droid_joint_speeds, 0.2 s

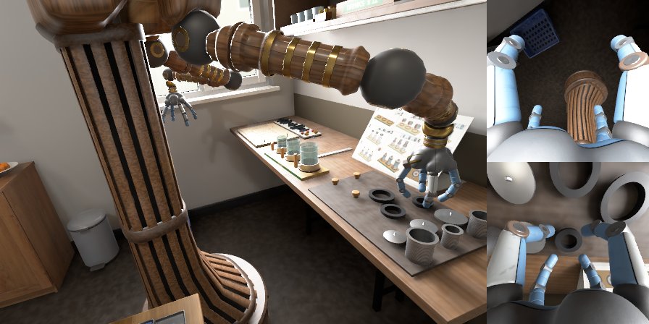R joints 66 76 -108 77 80 -69 -18, 678 -552 50, 0 0 -100, 83 55 0, 76, tips 0 -48 179, 48 0 179, 0 48 178, -47 0 179. L joints 8 68 92 121 -69 -100 56, 267 686 210, 0 0 -100, 100 7 0, 195, tips 0 110 179, 110 0 179, 0 -110 179, -110 0 179. Torso joints 392. Base. Camera -200 -908 570, 45 80 -39, 84 -52 -12

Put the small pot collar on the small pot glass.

[-0.03, -0.05, -0.01, -0.07, -0.03, 0.03, -0.03, 0.61, 0.000, 0.000, 0.000, 0.000, 0.000, 0.000, 0.000, 0.000, 0.000, 0.000, 0.000, 0.000, 0.00, 0.00, 0.00, 0.00, 0.00, 0.00, 0.00, 0.00, 0.000, 0.000, 0.000, 0.000, 0.000, 0.000, 0.000, 0.000, 0.000, 0.000, 0.000, 0.000, 0.000, 0.000, 0.000, 0.00]
